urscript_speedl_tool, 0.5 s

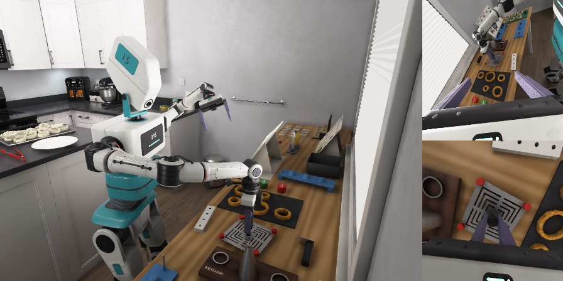R 146 656 861, 0 100 0, 33 0 94, 28. L 32 338 1304, 22 59 -78, -93 37 1, 128. Base. Camera 1566, 0 32 95, 100 0 0

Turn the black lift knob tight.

speedl(in_tool([0.000, -0.001, 0.008, 0.00, -0.02, 1.95]), a=5) # right
rq_move(255) # right
speedl(in_tool([0.000, 0.000, 0.000, 0.00, 0.00, 0.00]), a=5) # left
rq_move(0) # left
set_base([0.000, 0.000, 0.000])
